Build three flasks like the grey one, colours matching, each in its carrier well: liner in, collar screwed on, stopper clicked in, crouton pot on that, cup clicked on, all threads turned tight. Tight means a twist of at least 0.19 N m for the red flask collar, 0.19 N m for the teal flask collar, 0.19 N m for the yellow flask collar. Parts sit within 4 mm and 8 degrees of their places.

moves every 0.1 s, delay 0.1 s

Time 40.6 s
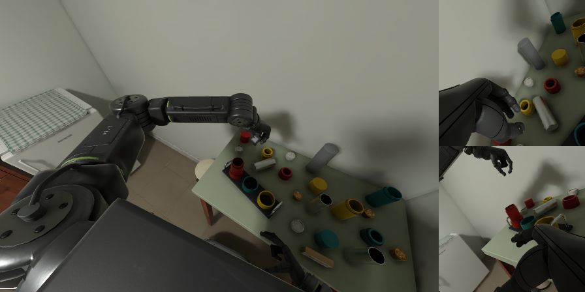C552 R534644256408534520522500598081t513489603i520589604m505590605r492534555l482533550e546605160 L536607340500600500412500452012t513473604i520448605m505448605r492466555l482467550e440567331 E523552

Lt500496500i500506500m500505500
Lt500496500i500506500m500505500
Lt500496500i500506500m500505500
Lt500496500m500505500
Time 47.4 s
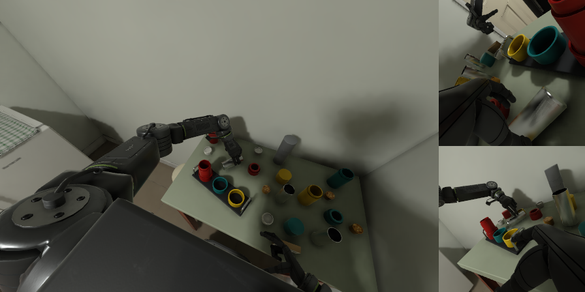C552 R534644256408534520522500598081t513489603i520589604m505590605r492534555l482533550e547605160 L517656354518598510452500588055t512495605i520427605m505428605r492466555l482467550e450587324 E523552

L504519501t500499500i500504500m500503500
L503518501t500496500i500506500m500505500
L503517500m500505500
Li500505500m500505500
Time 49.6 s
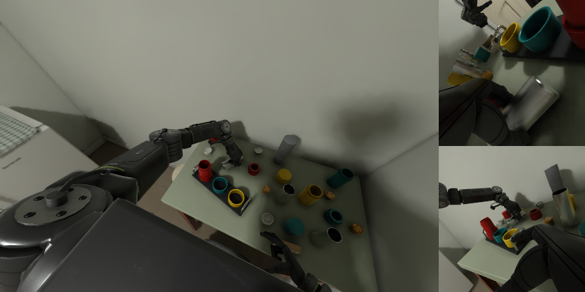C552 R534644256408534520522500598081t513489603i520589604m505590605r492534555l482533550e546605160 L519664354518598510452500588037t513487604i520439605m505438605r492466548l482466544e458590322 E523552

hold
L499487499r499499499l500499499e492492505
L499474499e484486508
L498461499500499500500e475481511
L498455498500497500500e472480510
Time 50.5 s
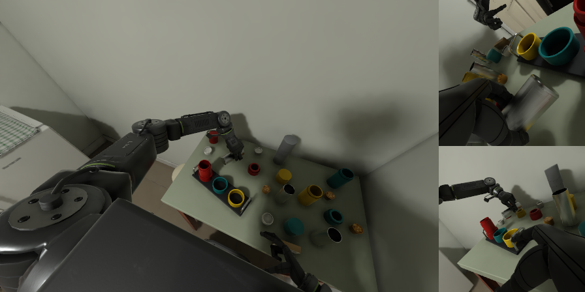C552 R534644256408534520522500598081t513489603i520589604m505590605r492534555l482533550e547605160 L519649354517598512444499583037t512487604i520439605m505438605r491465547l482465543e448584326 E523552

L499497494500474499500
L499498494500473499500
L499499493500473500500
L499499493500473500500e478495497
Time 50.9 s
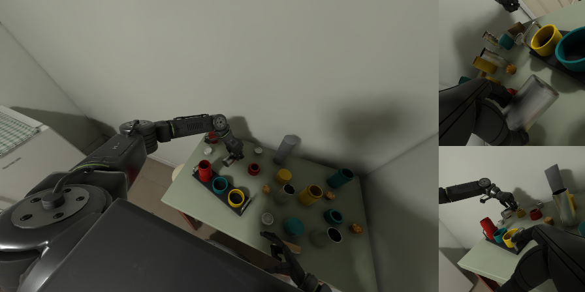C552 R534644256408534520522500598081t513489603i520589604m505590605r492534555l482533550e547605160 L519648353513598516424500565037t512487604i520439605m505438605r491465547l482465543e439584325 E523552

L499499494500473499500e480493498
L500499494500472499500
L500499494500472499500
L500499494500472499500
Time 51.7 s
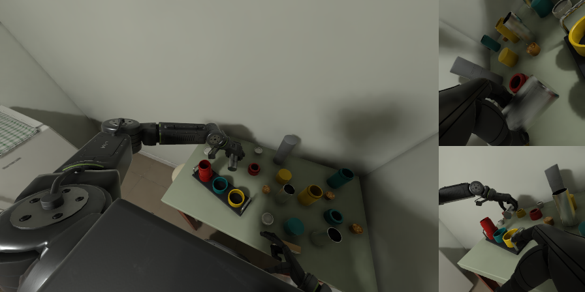C552 R534644256408534520522500598081t513489603i520589604m505590605r492534555l482533550e547605160 L518648350503598521401500513037t512487604i520439605m505438605r491465547l482465543e429581323 E523552

L500499494500472500500
L500499494500472500500
L500498495500472500500t500475494r500499500
L500499495500472499500
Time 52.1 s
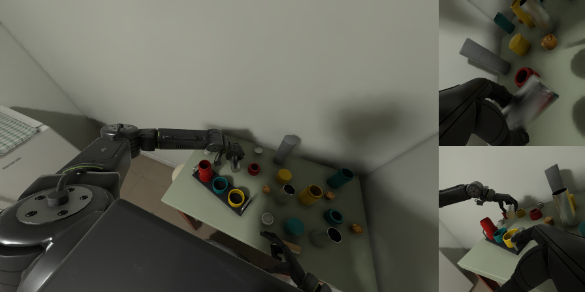C552 R534644257408534520522500598081t513489603i520589604m505590605r492534555l482533550e547605160 L518649349496598520401500485037t512487604i520439605m505438605r491465547l482465543e427584321 E523552

L500499495501472499500
L499499495501472500500
L499499495501472500500
L499501495500473500500
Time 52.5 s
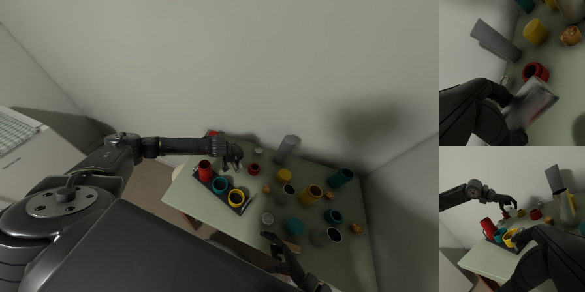C552 R534644257408534520522500598081t513489603i520589604m505590605r492534555l482533550e547605160 L517648347491598519410500457036t511487604i520439605m505438605r491464547l482465543e427590318 E523552

L500510496500478500500
L500520496500483500500
L500528497e510515493
L500530498500494500500t503475494e508512493
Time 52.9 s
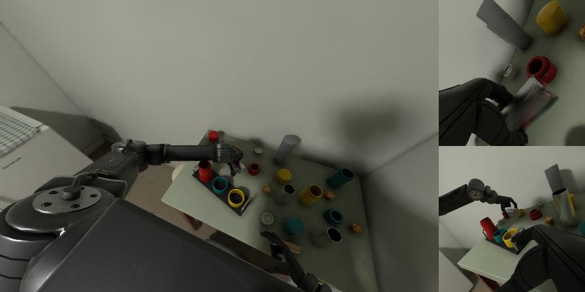C552 R534644257408534520522500598081t513489603i520589604m505590605r492534555l482533550e547605160 L517652347487598516422500437036t511487604i520439605m505438605r491464547l482465543e430595315 E523552

L500523499
hold
hold
hold
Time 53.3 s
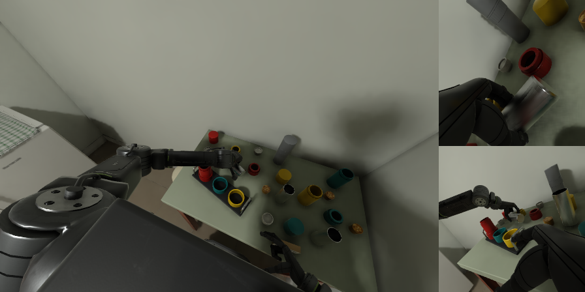C552 R534644256408534520522500598081t513489603i520589604m505590605r492534555l482533550e547605160 L517659346486598515424500435036t511487604i520439605m505438605r491464547l482465543e433599313 E523552

L499500499
hold
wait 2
L500505499
L500510499
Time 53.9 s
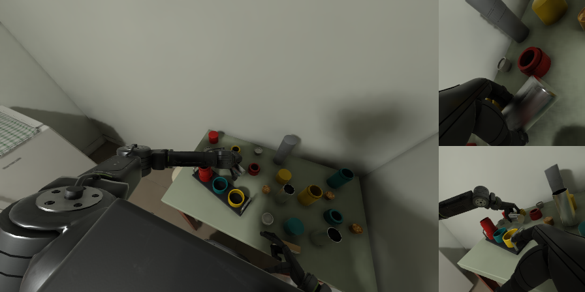C552 R534644257408534520522500598081t513489603i520589604m505590605r492534555l482533550e547605160 L517659346486598515424500435036t511487604i520439605m505438605r491464547l482465543e433599313 E523552

L500513499
L500512499t502481497i499510498m500511497
L500509499t501494499i499503499m500504499
L499505499500501499500t500501500i500499500m500499500
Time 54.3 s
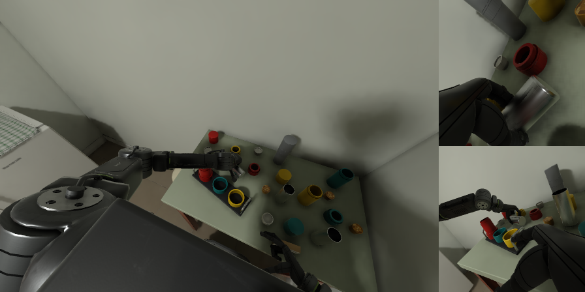C552 R534644257408534520522500598081t513489603i520589604m505590605r492534555l482533550e547605160 L517663346486598515424500435037t512487604i520439605m505438605r491464547l482465543e433600312 E523552

Li500499500
Lt500501500i500498500m500498500
L500499499500500500500t500501500i500498500m500497500
Lt500504500i500493500m500493500r500501501l500500501
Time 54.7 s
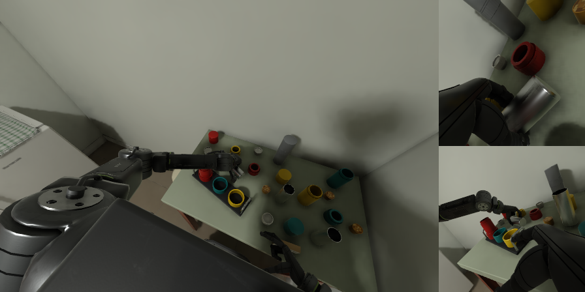C552 R534644257408534520522500598081t513489603i520589604m505590605r492534555l482533550e547605160 L517664346487598515424500435042t512490604i520436605m505436606r491464547l482465543e433600312 E523552

L500499499t500508500i500489500m500490500r500501504l501502502
Lt501506500i500491500r500501503l500502504
Lt501503500r500501506l500501503
Lt501500500l500500502
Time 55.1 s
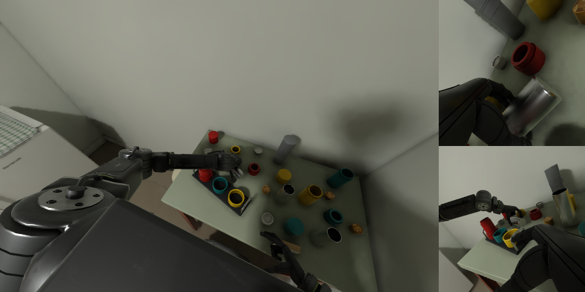C552 R534644257408534520522500598081t513489603i520589604m505590605r492534555l482533550e547605160 L517664346487598515424500435058t512497604i520426605m505426606r492465550l482467546e433600312 E523552

hold
Lr500500502l500500501
L499497500499500499500l500500501
L498491500498500498500l500500501
L497485502495500496500l500500501
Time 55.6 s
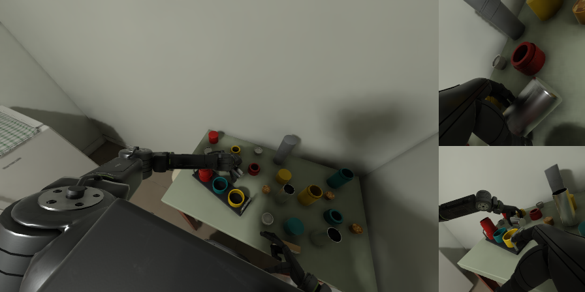C552 R534644257408534520522500598081t513489603i520589604m505590605r492534555l482533550e547605160 L517664346487598515424500435058t513496604i520426605m505425606r492466555l482467547e433600312 E523552

L494483505491501492500l500500501
L492484508487501489500l501500501
L490485510483501486500l501500501
L489486511481501484500
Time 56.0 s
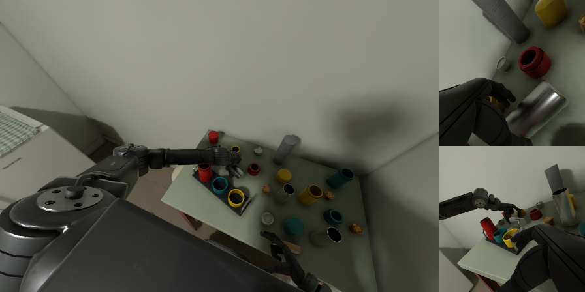C552 R534644257408534520522500598081t513489603i520589604m505590605r492534555l482533550e547605160 L516660347493599508424500436058t513496604i520426605m505425606r492466555l482467549e430597313 E523552

L488486511481500484500l500500501
L488486512481500483500t500498500i500501500m500501500
L488486512481500483500t500491500i499505500m500504499r500500499
L489487511481500483500t500498500i500501500m500501500r500500501
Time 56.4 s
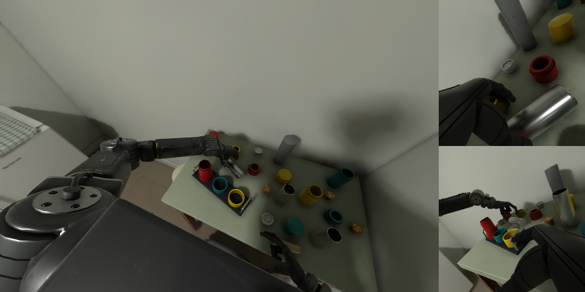C552 R534644257408534520522500598081t513489603i520589604m505590605r492534555l482533550e547605160 L513656350509599488423499436058t513496604i520426605m505425606r492466555l482467550e424592315 E523552

L490488511482500485500m500501500r500500501
L492493509485500487500i500499500
L494500507489500490500e500501500
L496506504493500493500r500500499
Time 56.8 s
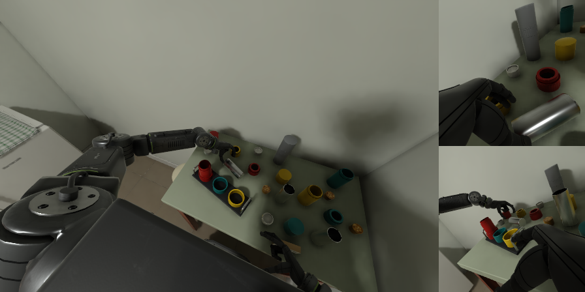C552 R534644257408534520522500598081t513489603i520589604m505590605r492534555l482533550e547605160 L511653353524592470423500437054t513493604i520427605m505427605r492466556l482467550e421588316 E523552

L498506501496500496500
hold
hold
hold
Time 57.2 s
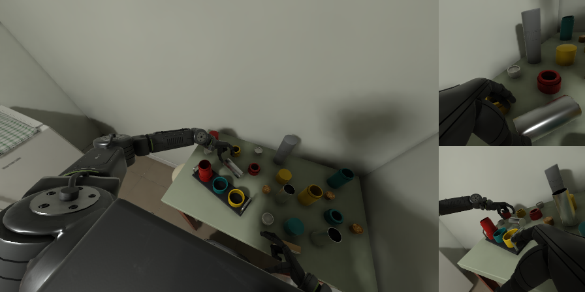C552 R534644257408534520522500598081t513489603i520589604m505590605r492534555l482533550e547605160 L510654354530589464423500437054t513494604i520427605m505427605r492466555l482467550e422589315 E523552

hold
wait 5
L503506495
L505512492500499500500
L507519489
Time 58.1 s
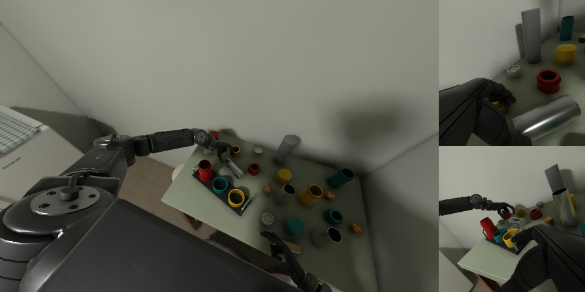C552 R534644257408534520522500598081t513489603i520589604m505590605r492534555l482533550e547605160 L510655354530588464423500437054t513494604i520427605m505427605r492466555l482467550e422589315 E523552

L508521489t500497500i500503500m500503500
L508521490t500495500i500505500m500505500
L507520491t500495500i500505500m500505500
L505515492t500495500i500505500m500505500
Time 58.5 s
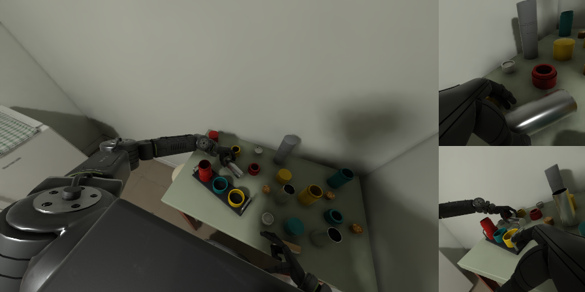C552 R534644257408534520522500598081t513489603i520589604m505590605r492534555l482533550e547605160 L512661351530588464423500436047t513491605i520431605m505431605r492466555l482467550e424592314 E523552

Lt500496500i500505500m500505500
Lt500496500i500505500m500505500
Lt500501500i501500500m500505500
Lt500499500i500501500m500501500
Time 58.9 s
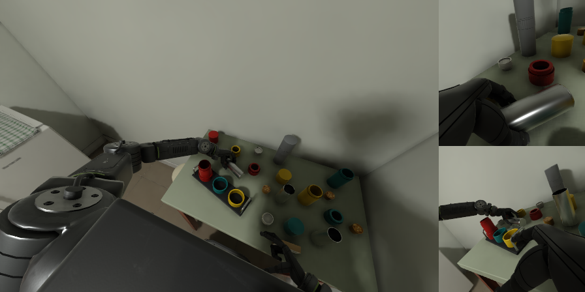C552 R534644257408534520522500598081t513489603i520589604m505590605r492534555l482533550e547605160 L513664349530588464423500436040t513488605i520435605m505436606r492466555l482467550e426595314 E523552

Lt500490499i499505500m500504499r500500499l500500499
Lt501479496i499510498m500507497r500500497l500500498
Lt502474494i499512497m500511496l501500498
Lt502476494l501500498
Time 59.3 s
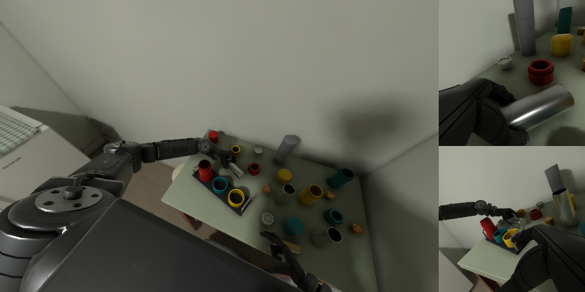C552 R534644257408534520522500598081t513489603i520589604m505590605r492534555l482533550e547605160 L513664349530588464423500436037t513486604i520436605m505437605r492466553l482467548e426595314 E523552

Lt502475494i499514498m500512497r500500498l501499498
Lt502476494r500500498l500500498
Lt501483497i499510499m500508498r500500498l500500498
L500497499r500500498l500500498
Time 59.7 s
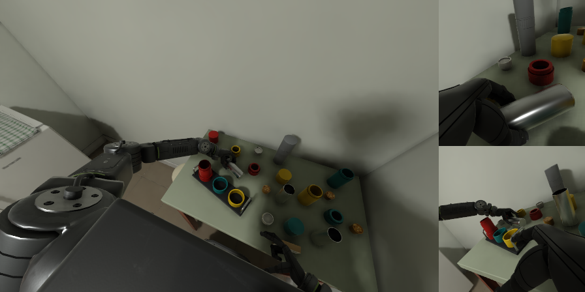C552 R534644257408534520522500598081t513489603i520589604m505590605r492534555l482533550e547605160 L513664349530588464423500436036t513486604i521436606m505438605r492466551l482466546e426595314 E523552

L500488499r500500498
L500476500r500499498l500499498
L500462500
L499451500
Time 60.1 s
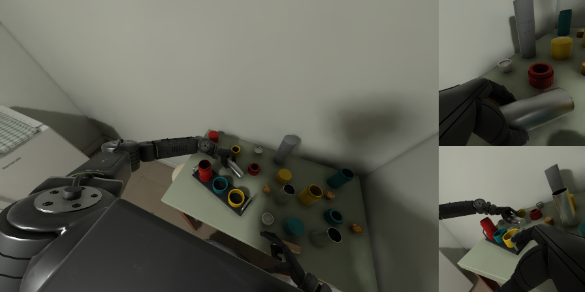C552 R534644256408534520522500598081t513489603i520589604m505590605r492534555l482533550e547605160 L513661349530588464423500436037t512486604i520436606m505438605r492466549l482466544e425593314 E523552

L500445499t502481496i499510498r500499499l500499499e483472509
L499442499500501500500t502478495i499511497m499509497
L500443499501501501500t503476494i498513497m499510497
L500446499502502502500t503475494r499499499
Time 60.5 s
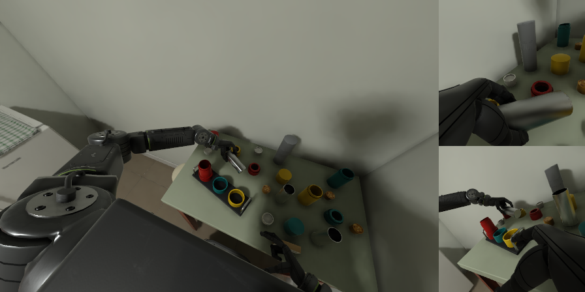C552 R534644257408534520522500598081t513489603i520589604m505590605r492534555l482533550e547605160 L513644350530589464423500436036t512486604i520436605m505438605r492465548l482465543e420586316 E523552

L501457498505503504500
L502469497509505507500
L504482495513507510500
L505490494517508512500
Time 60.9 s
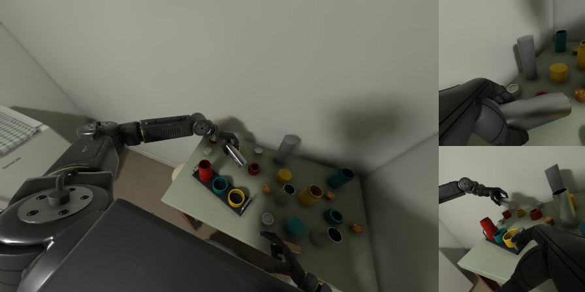C552 R534644257408534520522500598081t513489603i520589604m505590605r492534555l482533550e547605160 L513632349524592469421500439035t513485604i520436605m504439605r491464547l482465543e417579318 E523552

L505495494519509513500
L505497494521510514500i499515497m501505499
L505498494521510513500
L505499493522510513500
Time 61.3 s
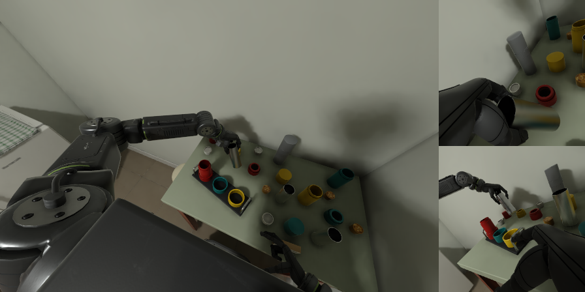C552 R534644256408534520522500598081t513489603i520589604m505590605r492534555l482533550e547605160 L514631348509599486415500447033t513484604i520436605m505442604r491464547l482465543e419577320 E523552

L505499493522509512500
L505499493522509512500
L505499493522509511500
L504499493522509511500
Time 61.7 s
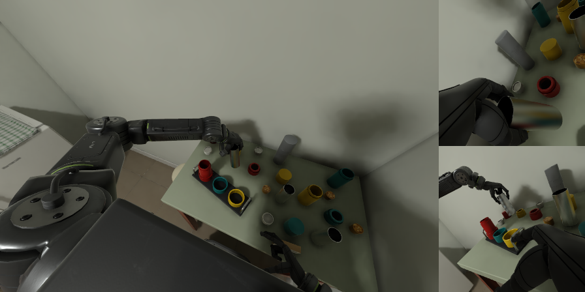C552 R534644257408534520522500598081t513489603i520589604m505590605r492534555l482533550e547605160 L515631348496600509410500455033t513484604i521436605m505441604r491464547l482465543e422578322 E523552

L504499493523510510500
L504500493523510509500
L503500493524510509500e508505501
L503500492524509508500e507506500
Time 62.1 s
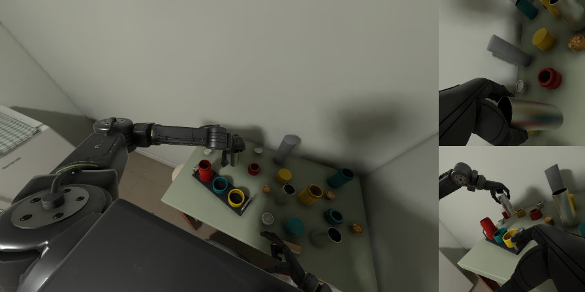C552 R534644257408534520522500598081t513489603i520589604m505590605r492534555l482533550e547605160 L516631347488595530407500464033t513484604i521436605m505441604r491464547l482465543e425579322 E523552

L503500492524509508500e507506500
L503501492524509507500
L503501493524510506500
L503501493524510506500
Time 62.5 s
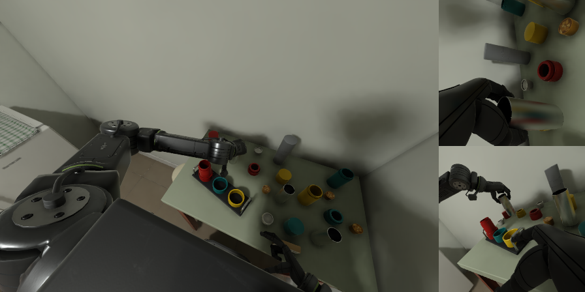C552 R534644257408534520522500598081t513489603i520589604m505590605r492534555l482533550e547605160 L517631346485581556403500474033t513484604i521436605m505441605r491464547l482465543e427581322 E523552

L502502493524510505500
L502502494524509504500
L502504494523509504500
L502507495522508503500
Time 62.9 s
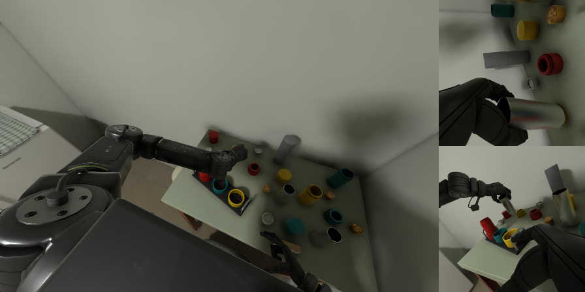C552 R534644257408534520522500598081t513489603i520589604m505590605r492534555l482533550e547605160 L518631345488564576401500484033t513484604i521436605m505441605r491464547l482465543e428585321 E523552

L501517496518506502500
L501527496513505501500e505516492
L500533497e506515493
L500533498t502485497i498512498m500503500
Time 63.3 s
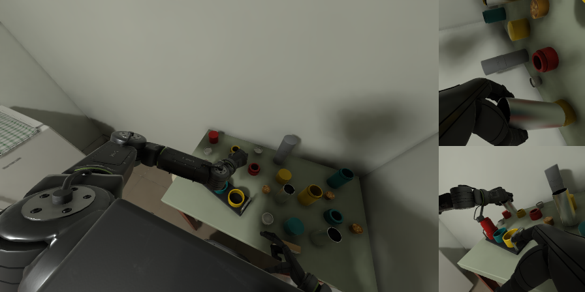C552 R534644257408534520522500598081t513489603i520589604m505590605r492534555l482533550e547605160 L519636344492549587400500491033t513484604i521436605m505441605r491464547l482465543e429590319 E523552

L500524498t502484496
hold
Lt502485497
L499501499m500504498
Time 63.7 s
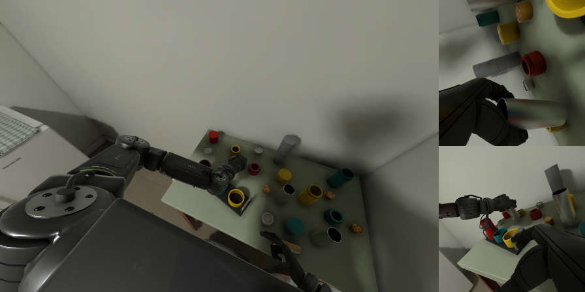C552 R534644257408534520522500598081t513489603i520589604m505590605r492534555l482533550e547605160 L519643344493547588400500492034t513484604i520435606m505440606r491464547l482465543e431593317 E523552

hold
hold
hold
hold
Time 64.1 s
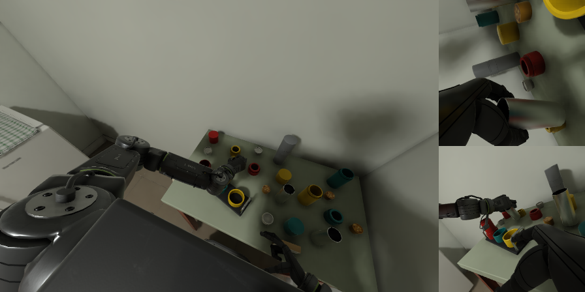C552 R534644257408534520522500598081t513489603i520589604m505590605r492534555l482533550e547605160 L519644344493547588400500492034t514484604i520435606m505441605r491464547l482465543e430593317 E523552

hold
L499499500
hold
hold
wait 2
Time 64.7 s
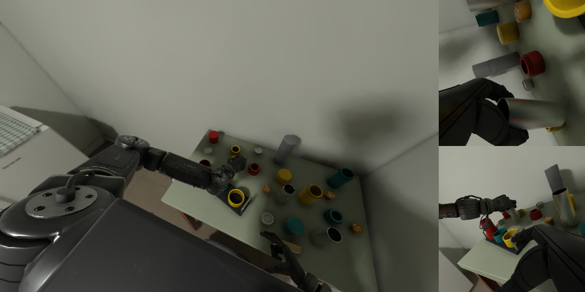C552 R534644257408534520522500598081t513489603i520589604m505590605r492534555l482533550e547605160 L518643344493547588400500492034t514484604i520435606m505441605r491464547l482465543e430593317 E523552

L499490499497501500500
L498480499492502500500
L496468500487503499500t500485497m500503500
L495459500482504499500
L494454500480505499500
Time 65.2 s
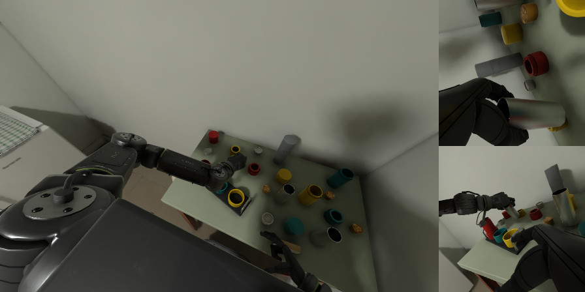C552 R534644257408534520522500598081t513489603i520589604m505590605r492534555l482533550e547605160 L518641344494551586400500493034t514484604i520435606m505441605r491464547l482465543e428590318 E523552

L494451499478506499500t501483496i499513497m500505498e479453512
L491450498478506500500t502480495i499515497m500506498e478450510
L487451498478507500500t502478494i498516496m500507497e475450505
L477455496478509501500t503478494e466449497
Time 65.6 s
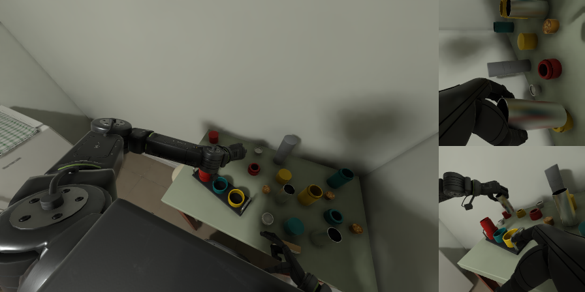C552 R534644257408534520522500598081t513489603i520589604m505590605r492534555l482533550e547605160 L517628344498567574400500498033t512484604i521436605m505441605r491464547l482465543e422577322 E523552

L466460494479512501500
L450470490482516501500i498515497
L438479488484518501500
L431487486488518501500
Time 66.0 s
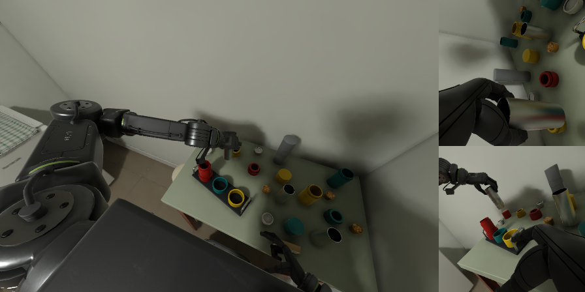C552 R534644256408534520522500598081t513489603i520589604m505590605r492534555l482533550e547605160 L508615342504583555401498510033t513484604i521436605m505441605r491464547l482465543e410562319 E523552

L433494487490517501500
L448502489493513500500
L465510493495509500500
L482511496498505500500
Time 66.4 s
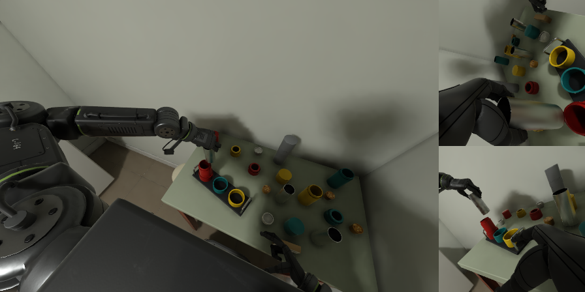C552 R534644257408534520522500598081t513489603i520589604m505590605r492534555l482533550e547605160 L490612339511589545404499527033t513484604i521435605m505441605r491464547l482465543e394555305 E523552

hold
hold
hold
hold
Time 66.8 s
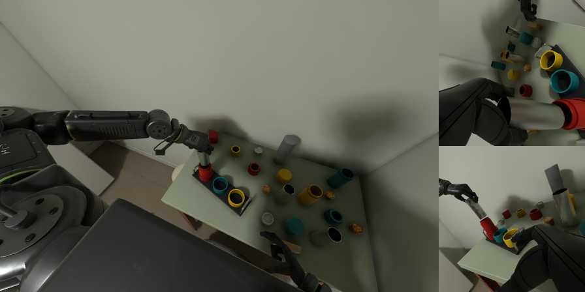C552 R534644257408534520522500598081t513489603i520589604m505590605r492534555l482533550e547605160 L484615337514590542405500532033t513484604i521435605m505441605r491464547l482465543e391555301 E523552

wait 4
L501500499
Lt504478494i497516496m499505498
hold
L501499499
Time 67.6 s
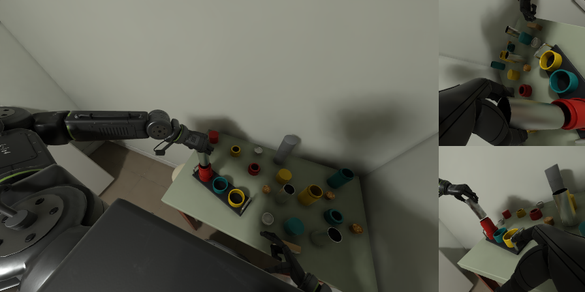C552 R534644257408534520522500598081t513489603i520589604m505590605r492534555l482533550e547605160 L484615337514590542405500532033t513484604i521435605m505441605r491464547l482465543e391555302 E523552

hold
hold
L501499499498501501500
L501499500497501502500t501478494m501504499
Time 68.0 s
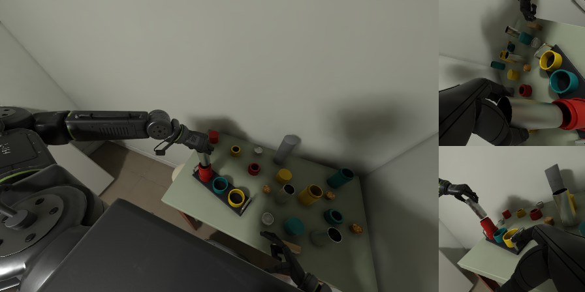C552 R534644257408534520522500598081t513489603i520589604m505590605r492534555l482533550e547605160 L484615337514590541405500532033t514484604i520435605m504442604r491464547l482465543e391555302 E523552

L501499500495500503500
L501499501495500504500
L502499501495500504500
L502499501495500504500t502478494i499519496m500506499
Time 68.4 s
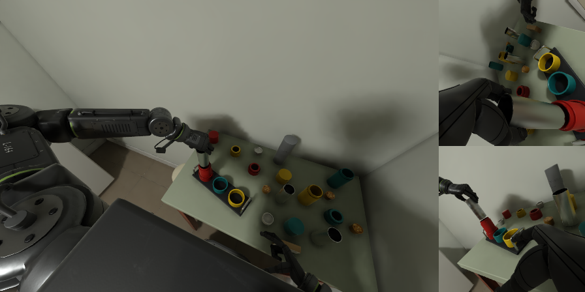C552 R534644257408534520522500598081t513489603i520589604m505590605r492534555l482533550e547605160 L484616337511592537406498533030t513482604i519436605m505443604r491464547l482465543e392555303 E523552

hold
hold
Li498520495
Lt503478494i497520495m500502500
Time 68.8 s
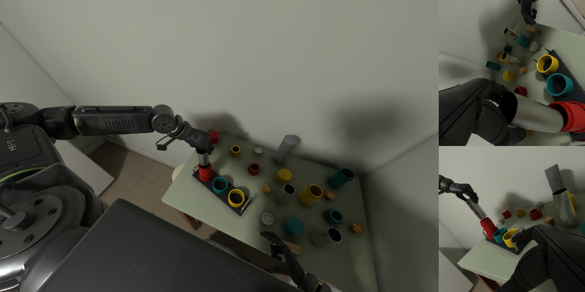C552 R534644257408534520522500598081t513489603i520589604m505590605r492534555l482533550e547605160 L484616338509594534406497533027t512481604i521436605m505446604r491464547l482465543e394555305 E523552

hold
hold
L500499500498500499500t502486495i499509498m500510496
L500499501495500499500t498512505i501491504m500500501r501502509l501503507
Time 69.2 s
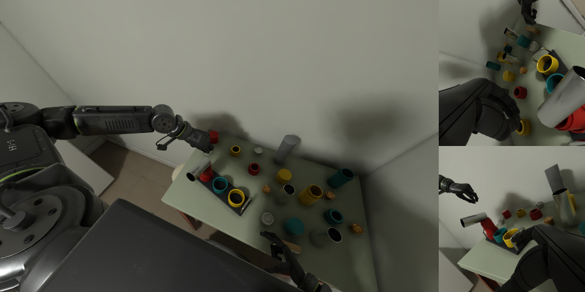C552 R534644257408534520522500598081t513489603i520589604m505590605r492534555l482533550e547605160 L484615338509594534406497533000t514462599i518453601m505448604r491464547l482465543e394555305 E523552

L500499501494500499500t498510506i501495504m500502502
L500500501495500499500t499508504i501498502m500500502r500501507
L500500500t500499501i501503500m500504500l500500502
Lt500495500i500505500m500505500
